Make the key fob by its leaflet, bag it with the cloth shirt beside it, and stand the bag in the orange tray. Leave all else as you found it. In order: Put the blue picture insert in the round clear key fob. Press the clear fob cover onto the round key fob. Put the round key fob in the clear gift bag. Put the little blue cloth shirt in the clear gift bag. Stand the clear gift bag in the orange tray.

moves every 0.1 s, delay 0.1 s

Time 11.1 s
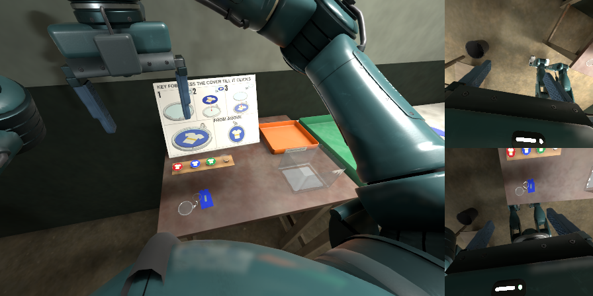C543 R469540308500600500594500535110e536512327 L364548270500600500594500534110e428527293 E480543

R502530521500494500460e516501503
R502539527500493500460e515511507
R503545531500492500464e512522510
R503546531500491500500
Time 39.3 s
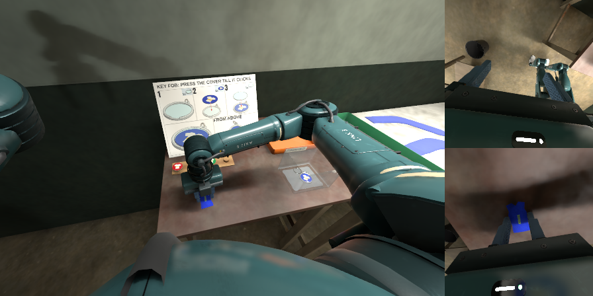C543 R484620317500600500595500531035e557555334 L364548270500600500594500534110e428527293 E480543

R500503500500500499497
R500503500500500499497
R501503500499500500497
R501503500499500500497
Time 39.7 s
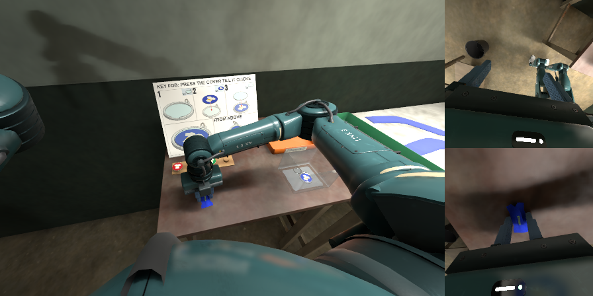C543 R484620317500600500595500531030e556555334 L364548270500600500594500534110e428527293 E480543

R501502500500500500497
R501502500500500499497
R501502500500500499497
hold
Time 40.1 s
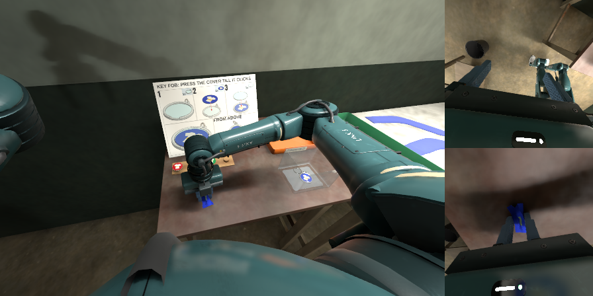C543 R484620317499600500595501531024e557555334 L364548270500600500594500534110e428527293 E480543

R501502500500500500497
hold
R501502500500500499497
hold
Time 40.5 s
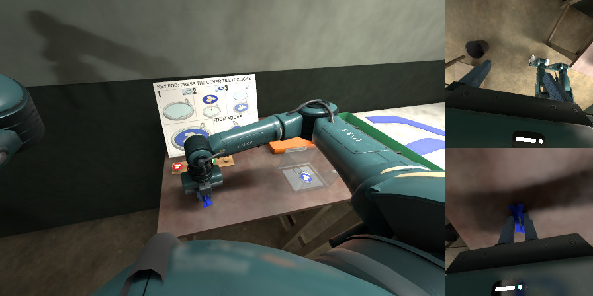C543 R484620317499600500595501531019e557555334 L364548270500600500594500534110e428527293 E480543

R502502500500500499497
R502503500500500500500
R501503500500500500497
hold
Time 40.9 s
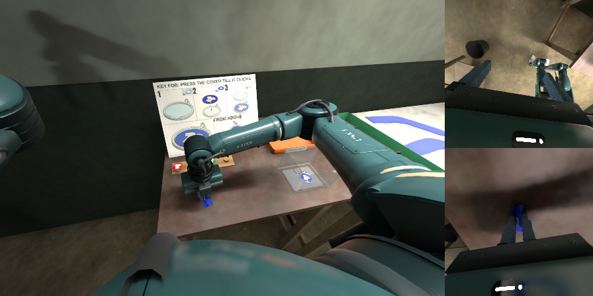C543 R484620317499600500595501531014e557555334 L364548270500600500594500534110e428527293 E480543

R501502500500500499497
hold
R501503500500500500497
hold
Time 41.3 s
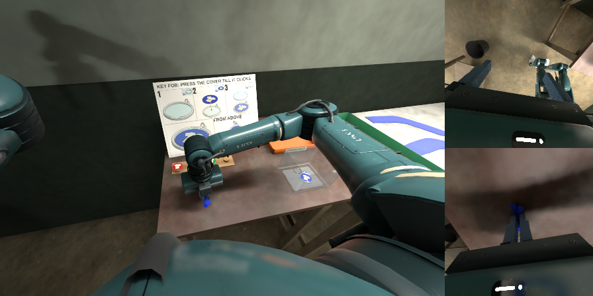C543 R484620317500600500595500531006e557555334 L364548270500600500594500534110e428527293 E480543

hold
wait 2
R501493500500500499507
R502482500
R510469502500500501500
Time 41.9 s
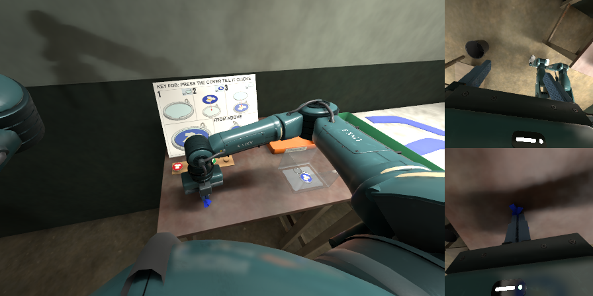C543 R484620317499600500595501531002e557555334 L364548270500600500594500534110e428527293 E480543

R521462505499501502500
R534465508499502502500
R543472510499502502500
R547476511499501503500
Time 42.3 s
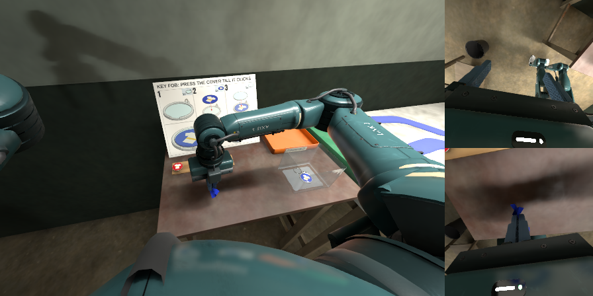C543 R493605319498600500595502530002e568548333 L364548270500600500594500534110e428527293 E480543

R548477511498501503500
R548478511498502503500
R547478511499502502500e549490468
R547478512499502502500e545489465
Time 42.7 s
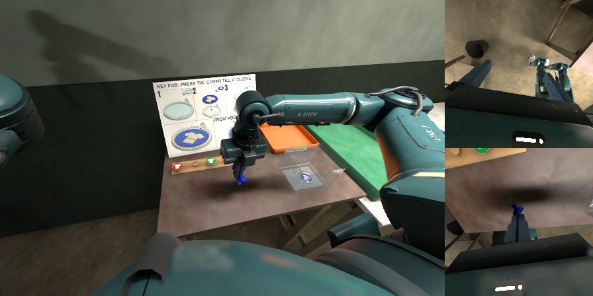C543 R513595323493600498596508528002e592544323 L364548270500600500594500534110e428527293 E480543

R547479512499502503500
R550482512499502503500
R551485512499502503500
R550490512499502503500
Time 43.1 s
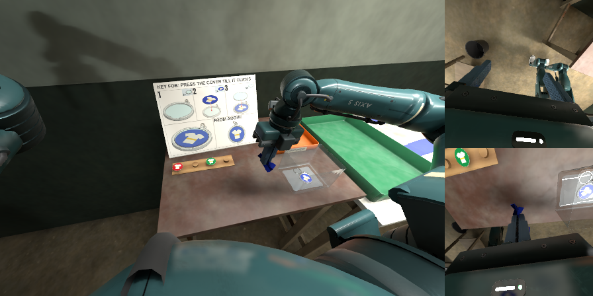C543 R533587328488599497596512525002e611542307 L364548270500600500594500534110e428527293 E480543

R551494513499502504500
R552497513499502504500
R548500511499502503500
R538501509500502502500
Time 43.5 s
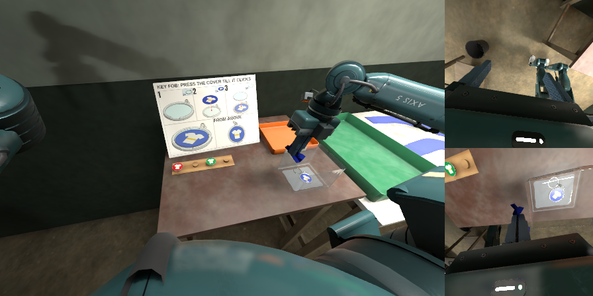C543 R555584334482598496596518522002e622543289 L364548270500600500594500534110e428527293 E480543

R526500506500502501500
R513500504
R504500501500500500500
hold
